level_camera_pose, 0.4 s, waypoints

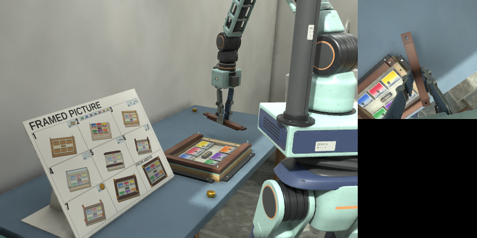R 176 417 1407, 0 100 2, 81 -1 59, 23. Base. Camera 516, 1 29 96, 100 -2 0
R544604602500600502581499559023 B500500500

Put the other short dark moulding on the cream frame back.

R542609587499600501550500586012
